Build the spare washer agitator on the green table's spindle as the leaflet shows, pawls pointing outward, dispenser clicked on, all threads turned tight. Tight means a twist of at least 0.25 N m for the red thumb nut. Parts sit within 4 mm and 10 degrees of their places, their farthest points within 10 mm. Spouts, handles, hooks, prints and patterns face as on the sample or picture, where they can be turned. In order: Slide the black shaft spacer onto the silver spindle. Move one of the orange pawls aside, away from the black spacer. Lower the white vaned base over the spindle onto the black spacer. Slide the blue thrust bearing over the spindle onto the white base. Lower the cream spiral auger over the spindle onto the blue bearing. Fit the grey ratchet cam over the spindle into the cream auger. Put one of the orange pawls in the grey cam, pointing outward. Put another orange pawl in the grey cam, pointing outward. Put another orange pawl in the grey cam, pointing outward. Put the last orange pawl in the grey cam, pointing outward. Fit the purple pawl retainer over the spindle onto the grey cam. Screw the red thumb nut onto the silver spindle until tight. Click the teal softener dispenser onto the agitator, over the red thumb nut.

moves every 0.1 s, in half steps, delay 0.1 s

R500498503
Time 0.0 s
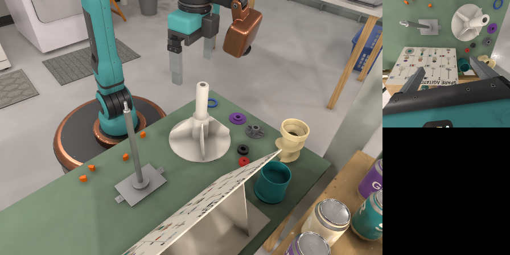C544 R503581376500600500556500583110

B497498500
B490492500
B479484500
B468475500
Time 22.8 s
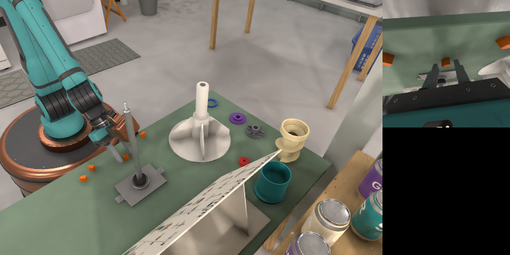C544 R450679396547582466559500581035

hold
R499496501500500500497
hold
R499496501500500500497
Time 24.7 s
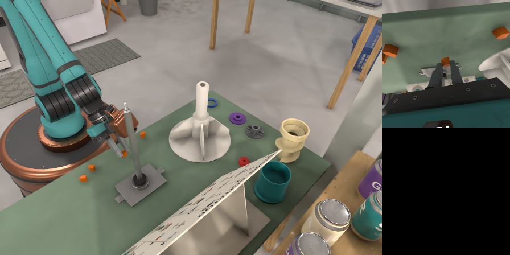C544 R449672395544582465563500578020

R477474464497552500500
R475482462497552500500
R475488462499554501500
R474490464500554500500
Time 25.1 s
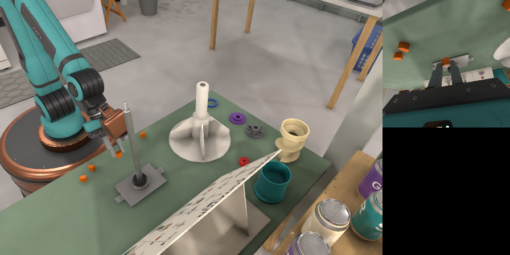C544 R446668389534582454581500559020

R474492464500554500500
R473492462499552499500
R471494464497552500500
R473496465497552500500
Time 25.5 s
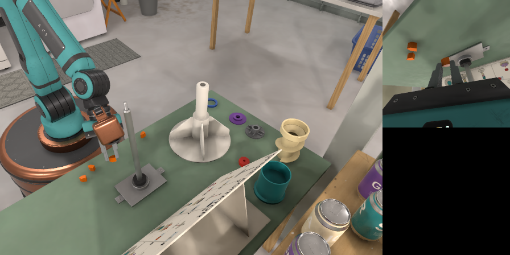C544 R442667384520582447594500535020

R473496465499554501500
R473496465500554500500
R471498464500552500500
R471498461500552500500
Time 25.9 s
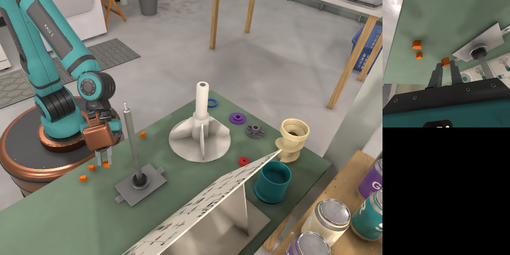C544 R438666378505582443600500508020

R468500458499552501500
R468502455499552501500
R465506450499552501500
R462510444499552501500
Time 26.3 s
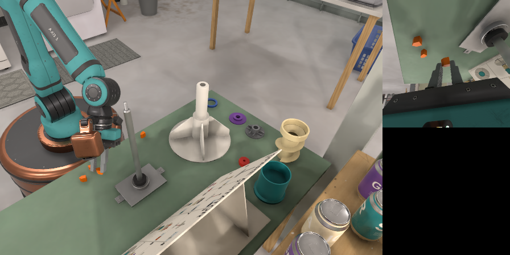C544 R434667372489582444598500480020

R459516433500548500500
R458524426500544500500
R462524430500532500500
R469524440499520501500
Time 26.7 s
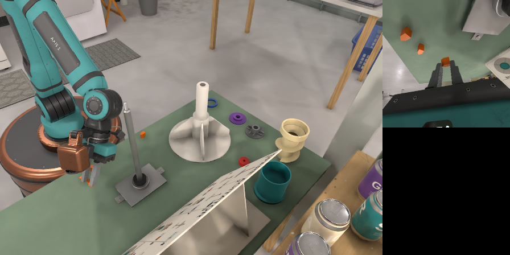C544 R428669362475582449590500456020

R478518456499510501500
R484512471
R491508483
hold
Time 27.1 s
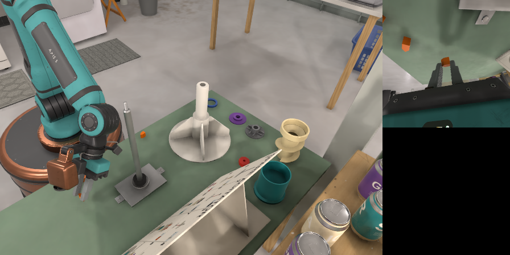C544 R424673354470582451585500448020

hold
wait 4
R499498501
R499502501
R500506503
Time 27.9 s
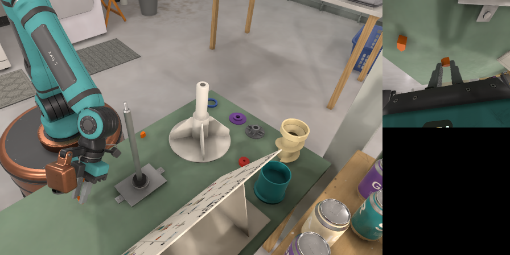C544 R424674352470582451585500448020

R500510503
R500512503
R499512501
R499512501
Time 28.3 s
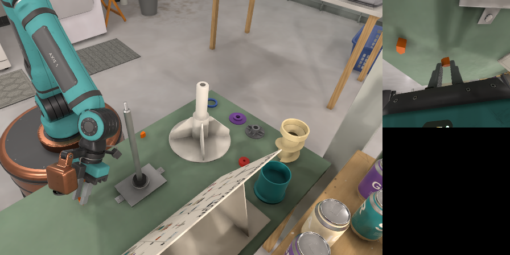C544 R424675352470582451585500448020

R499512501
R500512503
R500510503
hold
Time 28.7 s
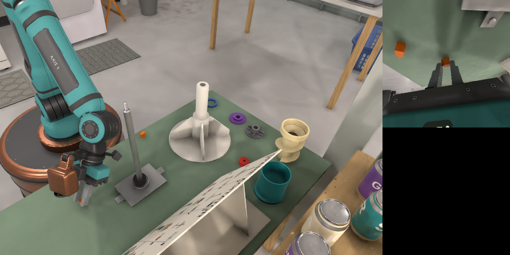C544 R424678352470582451585500448020

R499502501
hold
hold
hold
R501498501500500500507
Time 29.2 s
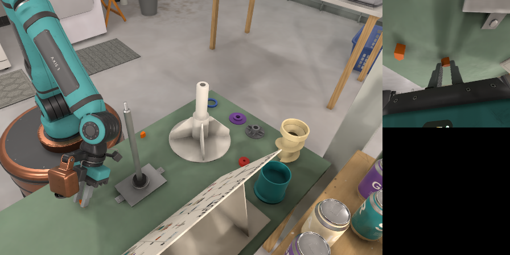C544 R424678352470582451585500448020

hold
hold
R499498501
R500494503
R503482511
